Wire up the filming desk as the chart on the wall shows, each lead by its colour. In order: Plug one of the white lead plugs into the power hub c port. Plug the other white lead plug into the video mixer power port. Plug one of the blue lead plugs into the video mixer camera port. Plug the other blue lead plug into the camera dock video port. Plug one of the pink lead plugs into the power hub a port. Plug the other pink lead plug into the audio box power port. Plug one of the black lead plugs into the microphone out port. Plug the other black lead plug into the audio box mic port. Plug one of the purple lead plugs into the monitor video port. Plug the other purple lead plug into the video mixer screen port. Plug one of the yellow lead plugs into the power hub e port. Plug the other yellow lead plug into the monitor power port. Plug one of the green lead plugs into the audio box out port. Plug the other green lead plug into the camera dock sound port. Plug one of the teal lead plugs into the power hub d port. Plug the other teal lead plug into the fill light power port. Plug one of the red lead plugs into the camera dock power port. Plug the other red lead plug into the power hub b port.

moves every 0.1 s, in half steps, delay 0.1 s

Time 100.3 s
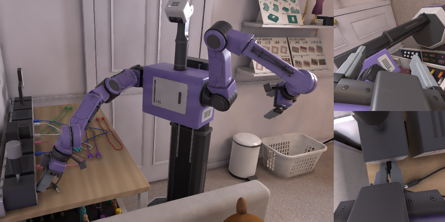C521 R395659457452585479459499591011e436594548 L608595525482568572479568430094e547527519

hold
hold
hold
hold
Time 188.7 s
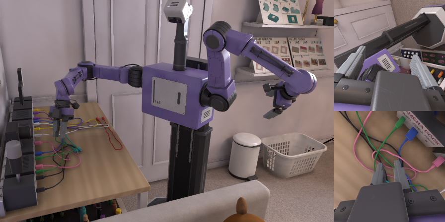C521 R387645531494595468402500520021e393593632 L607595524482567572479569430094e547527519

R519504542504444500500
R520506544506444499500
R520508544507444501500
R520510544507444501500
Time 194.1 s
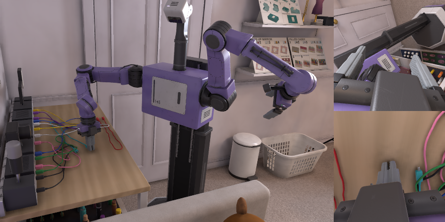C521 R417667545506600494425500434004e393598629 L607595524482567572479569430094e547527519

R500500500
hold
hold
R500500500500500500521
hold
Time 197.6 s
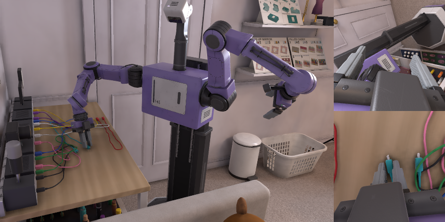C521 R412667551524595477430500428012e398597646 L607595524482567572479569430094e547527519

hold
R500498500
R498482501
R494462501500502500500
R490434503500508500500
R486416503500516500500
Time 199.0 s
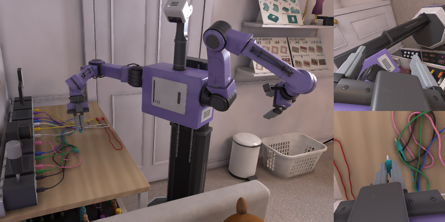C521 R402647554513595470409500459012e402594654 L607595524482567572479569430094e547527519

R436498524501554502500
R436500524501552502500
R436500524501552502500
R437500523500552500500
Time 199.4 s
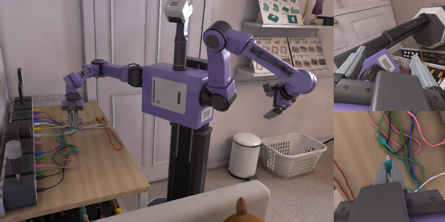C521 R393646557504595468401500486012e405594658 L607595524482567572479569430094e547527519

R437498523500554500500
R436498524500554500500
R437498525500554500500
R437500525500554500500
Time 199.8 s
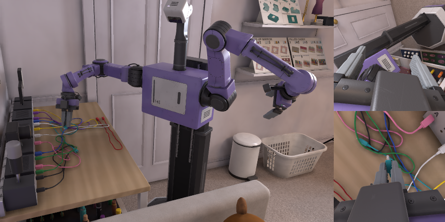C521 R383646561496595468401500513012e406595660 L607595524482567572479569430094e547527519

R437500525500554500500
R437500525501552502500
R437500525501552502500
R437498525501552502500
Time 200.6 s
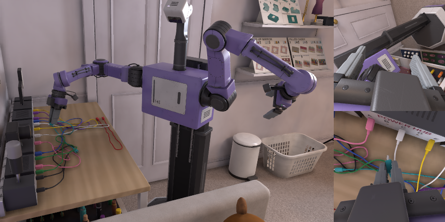C521 R364646568480595475423500564012e406595660 L607595524482567572479569430094e547527519

R441518521501552502500
R445530519501552502500
R450548512501548502500
R458562506500540500500
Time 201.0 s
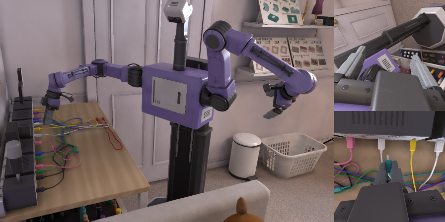C521 R356648572474595482443500582012e405594658 L607595524482567572479569430094e547527519

R469564500500528500500
R479558497
R487540497
hold
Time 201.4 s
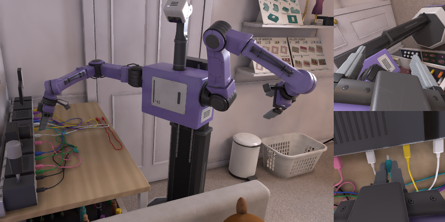C521 R350657572471595487458499591012e402595654 L607595524482567572479569430094e547527519

hold
hold
hold
R495500498
R489500496
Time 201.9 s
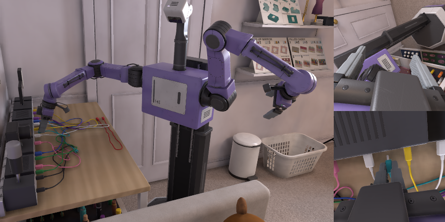C521 R349660572471595487459499591012e402595653 L607595524482567572479569430094e547527519

R484500495
R483500493
R482500491
R482500491
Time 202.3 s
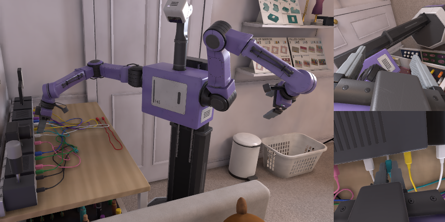C521 R347660571471595487459499591012e401595652 L607595524482567572479569430094e547527519

R486502494
R488502495498500501500
hold
R492502497498500501500
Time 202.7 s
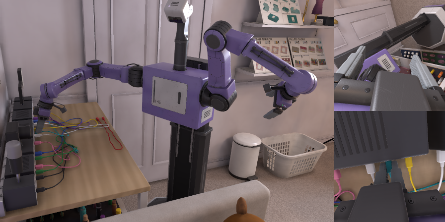C521 R346660570471595488459500591012e400595650 L607595524482567572479568430094e547527519

hold
hold
R487502496
R481502494
R478504491
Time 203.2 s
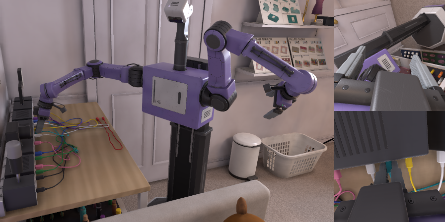C521 R346660570472595487459500591012e400595650 L607595524482567572479568430094e547527519

R475506490
hold
hold
R489504496
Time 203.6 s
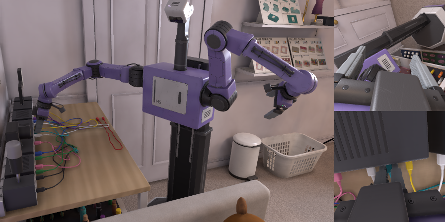C521 R345660570472595487459500591012e399595649 L608595524482567572479568430094e547527519

R498500501
R501500502
hold
hold
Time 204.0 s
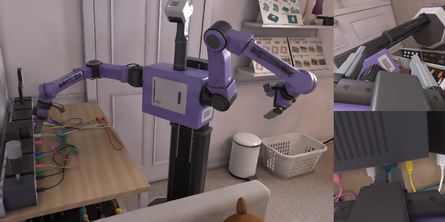C521 R345660570472595487459500591012e400595650 L607595524482567572479569430094e547527519

hold
hold
L500500500
R500500500500500500510
R500500500500500500505
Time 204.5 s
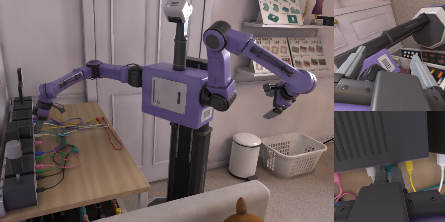C521 R345660570471595487459500591012e400595650 L607595524482567572479569430094e547527519

R500498500
R505484502
R511468504500498500500
R522448504498494501500
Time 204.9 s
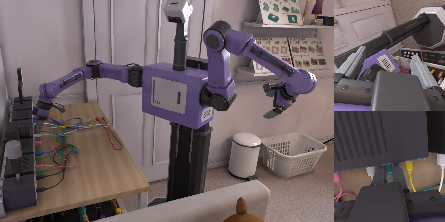C521 R345660570471595487459500591017e400595650 L607595524482567572479569430094e547527519

R531438504498486501500
R535444503499474503500
R535458498499462503500
R531474495497452504500
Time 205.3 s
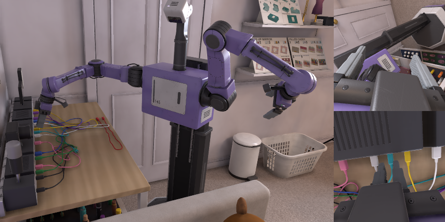C521 R349652571471594485454500589017e402594654 L607595524482567572479569430094e547527519

R530482494497448504500
R531488491496446504500
R533490490496446504500
R535492489496446504500
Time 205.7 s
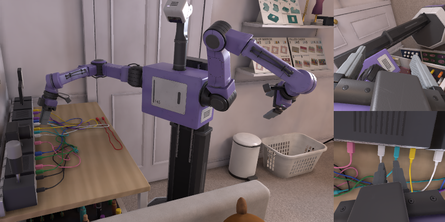C521 R353648570474594476433500575017e405595658 L607595524482567572479569430094e547527519

R535494489496448504500
R535498489495448503500
R535500489495448503500
R533500490495448503500
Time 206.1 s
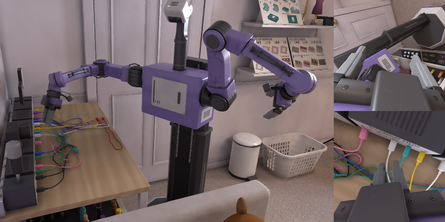C521 R358647568479592468416500554017e407595661 L607595524482567572479569430094e547527519

R535500489495446503500
R536500491494446501500
R536502491494446501500
R536502491494446501500
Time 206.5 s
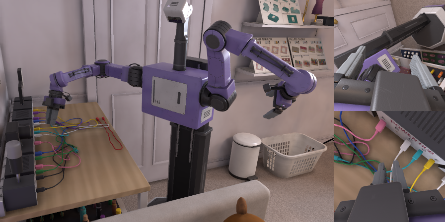C521 R363647567488591461404500529017e409596663 L607595524482567572479569430094e547527519

R536504491494448501500
R536506491496448500500
R537506493495448498500
R537506493495446498500
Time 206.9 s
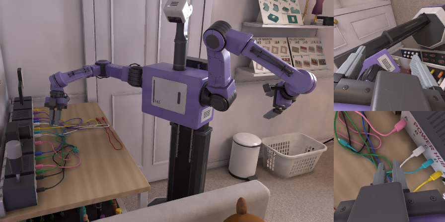C521 R369648565499590456400500502017e409596663 L607595524482567572479569430094e547527519

R537508493495446498500
R537510493495446498500
R535512494495446498500
R535512494495448498500
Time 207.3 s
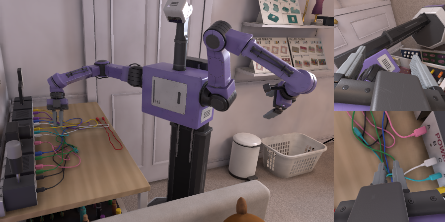C521 R374649564512589456403500474017e408597662 L607595524482567572479569430094e547527519

R533514494495448498500
R538520494495452498500
R538524494496456497500
R530520496496470497500
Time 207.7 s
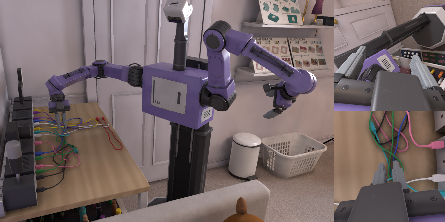C521 R379651563524587458414500449017e406596660 L607595524482567572479569430094e547527519

hold
hold
hold
hold
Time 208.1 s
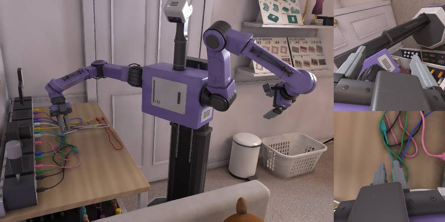C521 R383653563531587460421500439017e405596658 L607595524482567572479569430094e547527519

hold
R508520489
R516542478500498500500
R525562469
R526570467
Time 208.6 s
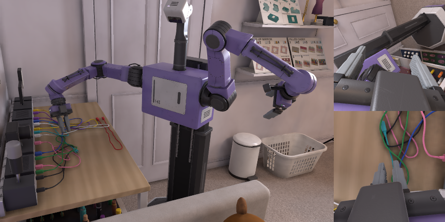C521 R384655562531586460421500438017e405596658 L607595524482567572479569430094e547527519

R523562470
R520552477
R512532485
hold
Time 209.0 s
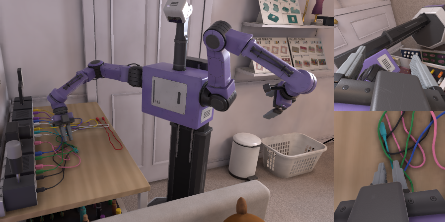C521 R387665557531587461422500438017e402596653 L607595524482567572479569430094e547527519

hold
hold
hold
R500502500502500499483
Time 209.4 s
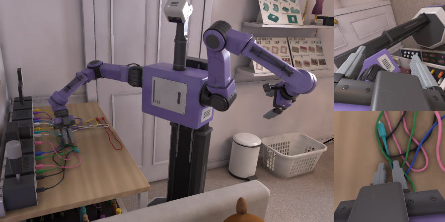C521 R388667556531586461422500438017e401596652 L607595524482567572479569430094e547527519

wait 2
R500500500500500500500
R500502500
R499504498
R499506498501502502500
hold
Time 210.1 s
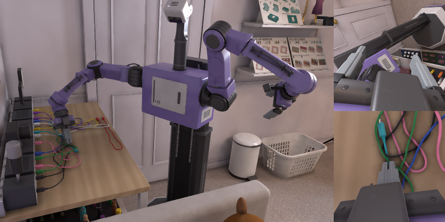C521 R388667556531587461422500438002e401596652 L607595524482567572479569430094e547527519

hold
R500504500500500500500
hold
hold
hold
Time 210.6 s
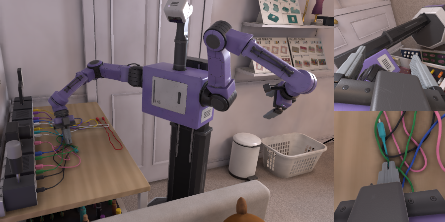C521 R388667556531587461421500438002e401596652 L607595524482567572479569430094e547527519

R500490509500502500500
R500476518503504501500
R502456530504508503500
R505442540504514503500
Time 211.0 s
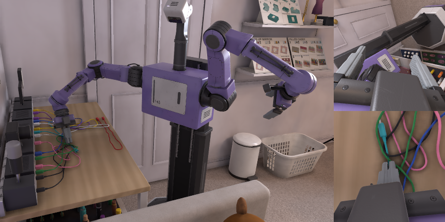C521 R388666557530587461421500439002e402596653 L607595524482567572479569430094e547527519

R511436548504516503500
R517436552506518504500e546502560
R523440555506518504500e549500558
R529444557508518503500
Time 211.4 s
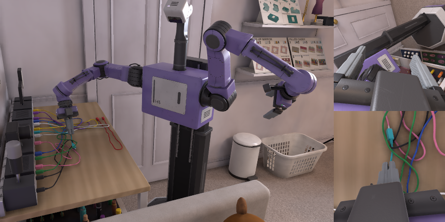C521 R390656564525588460416500446002e408597661 L607595524482567572479569430094e547527519

R535452561508518503500
R541458562507518501500
R547470562505518502500
R552484559505518502500
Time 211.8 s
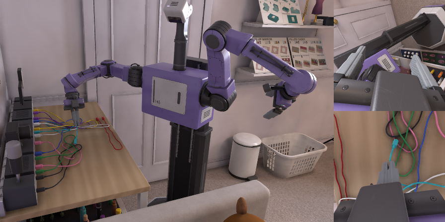C521 R395649573520590462411500454002e416597670 L607595524482567572479569430094e547527519

R553494552505514502500
R548502545505510502500
R533502530503506501500
hold
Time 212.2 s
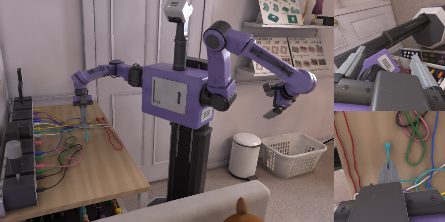C521 R402648581516591462408500461001e427598678 L607595524482567572479569430094e547527519

hold
hold
hold
hold
hold
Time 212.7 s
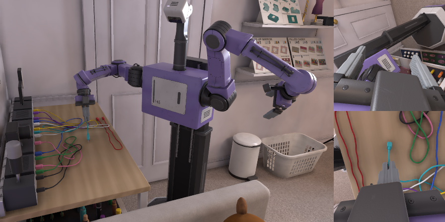C521 R404648582516591462408500462001e430598680 L607595524482567572479569430094e547527519

R497516508
R495534516
R492552524
R490564525
R491570522
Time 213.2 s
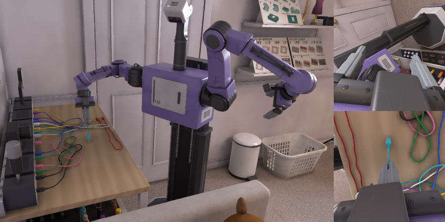C521 R403652584516591462408500462001e431598680 L607595524482567572479569430094e547527519

R495572516
R496566511
R498554505
R499536503
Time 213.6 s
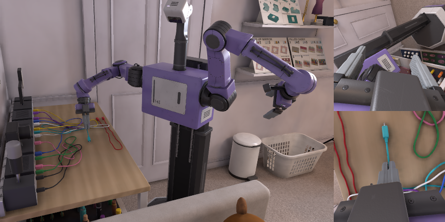C521 R402662587516591462408500462001e432599681 L607595524482567572479569430094e547527519

hold
hold
hold
hold
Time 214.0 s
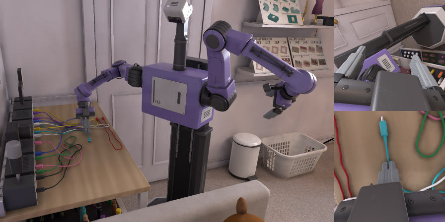C521 R402667587516591462408500462001e432600681 L607595524482567572479569430094e547527519

R500500500500500500523
hold
hold
hold
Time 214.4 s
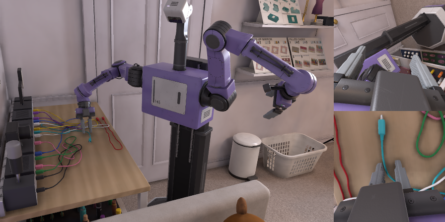C521 R402667587516591462408500462024e432600681 L607595524482567572479569430094e547527519

R500496500
R498484505
R495466512
R492440520496500497500
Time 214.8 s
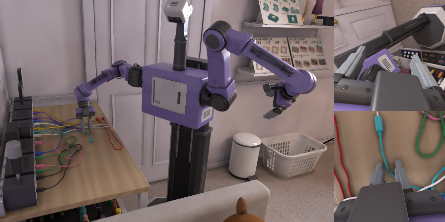C521 R402666587516591462408500462024e432599681 L607595524482567572479569430094e547527519

R495420516491502496500
R506422486479504490500
R520438452469504487500
R530470431466504486500
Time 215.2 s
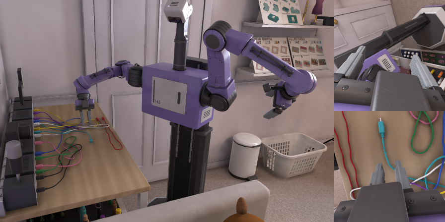C521 R402655589517589457407500463024e436599683 L607595524482567572479569430094e547527519

R529494429469504487500
R521506449478504491500
hold
hold
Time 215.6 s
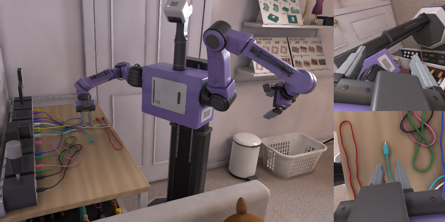C521 R405653579522580444406501465024e436602682 L607595524482567572479569430094e547527519

hold
hold
hold
R510510488500502500500
R520522477498504501500
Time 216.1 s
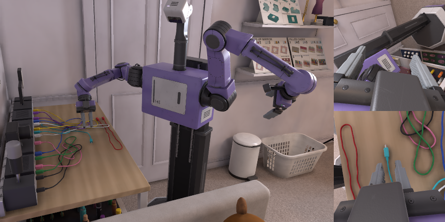C521 R406654578522579443406501465024e436603682 L607595524482567572479569430094e547527519

R528538463498506501500
R529548456498506501500
R525552456
R520550459500504500500
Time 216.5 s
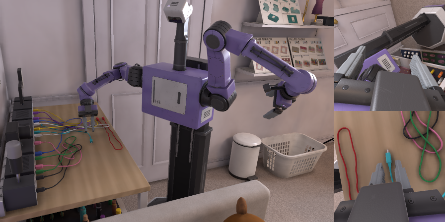C521 R410659573520579442405500468024e434603681 L607595524482567572479569430094e547527519

R513542469
R510534475
hold
R503512492
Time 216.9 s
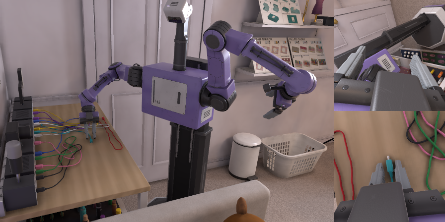C521 R412665568519579441405500469024e428602678 L607595524482567572479569430094e547527519

hold
hold
hold
R500500500500500500475
hold
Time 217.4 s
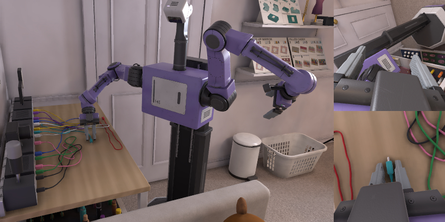C521 R412666567519579441405500469024e426602677 L607595524482567572479569430094e547527519

hold
hold
R500496500
R496480504e513508507
R491460509
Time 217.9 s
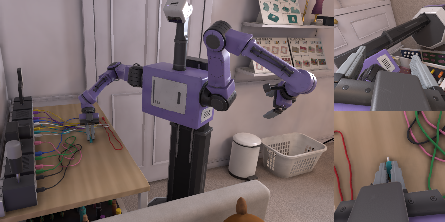C521 R412666567519579441405500469012e426602677 L607595524482567572479569430094e547527519

R483434515500502500500
R475412522500506500500
R458400537500514500500
R440402555500522500500
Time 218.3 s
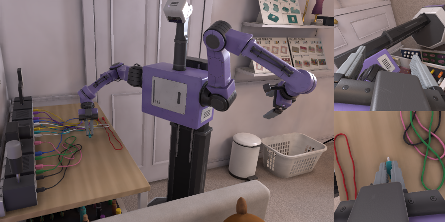C521 R410659569519579441405500470012e430603679 L607595524482567572479569430094e547527519

R418426577500532500500
R402454594500540500500
R391478604500546500500
R387492609500548500500
